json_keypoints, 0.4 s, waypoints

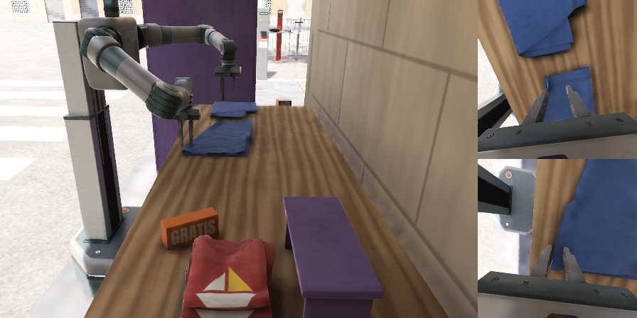R 382 -158 31, 0 0 -100, 100 3 0, 30. L 539 240 147, 0 -1 -100, 100 -9 0, 46. Base. Camera 683 -1667 593, -4 92 -38, 100 5 1
{"right": {"points": [382.1, -158.8, 150.8, 357.2, -159.0, 30.8, 407.3, -157.7, 30.9]}, "left": {"points": [538.5, 240.5, 266.5, 571.7, 236.6, 146.6, 505.9, 242.7, 146.4]}, "base": [0.0, 0.0, 0.000]}

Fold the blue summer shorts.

{"right": {"points": [385.7, -143.7, 189.5, 360.5, -141.7, 69.3, 413.4, -146.7, 69.8]}, "left": {"points": [600.1, 252.7, 268.7, 630.5, 234.3, 149.4, 570.8, 262.5, 148.1]}}
